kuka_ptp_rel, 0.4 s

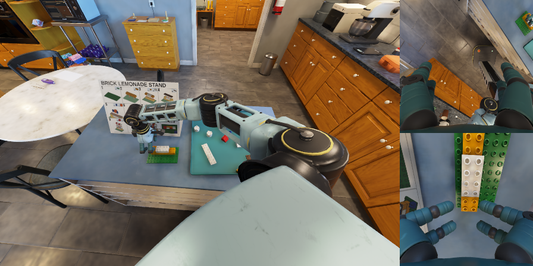R joints 69 20 -85 65 -108 79 85, 547 -103 60, 0 0 -100, -79 62 0, 34, tips 19 -25 109, 19 26 110, -19 24 109, -19 -24 109. L joints 2 135 27 86 139 -113 108, 355 356 564, 0 0 -100, 0 -100 0, 112, tips 19 66 131, 19 -66 131, -19 -66 131, -19 66 131. Torso joints 803. Base. Head -41 52. Camera 110 -47 646, 46 -40 -79, -66 -75 0

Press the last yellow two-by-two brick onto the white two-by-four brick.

R: PTP_REL {A1 -0.70, A2 20.70, A3 -0.15, A4 18.86, A5 1.50, A6 -0.58, A7 -16.10}
R: GRIP(34.6)
L: PTP_REL {A1 0.01, A2 -0.11, A3 -0.07, A4 -0.04, A5 -0.10, A6 -0.02, A7 -0.11}
